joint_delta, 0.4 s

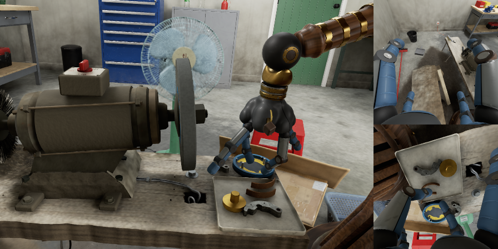R joints 6 -31 10 100 3 -69 71, 240 -349 105, 1 -3 -100, 7 -100 3, 33, tips 0 -26 179, 146 0 157, 0 26 179, -146 0 157. L joints 80 31 -74 134 57 -75 129, 641 195 726, 66 -56 -50, -13 -74 66, 195, tips 0 110 179, 110 0 179, 0 -110 179, -110 0 179. Torso joints 416. Base. Camera 697 120 460, -42 -82 -38, -90 44 6

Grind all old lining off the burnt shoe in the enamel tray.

R548506363442334591833499t500500500i500500500m500500500r500500500 L500499499500499500499500 B500500500
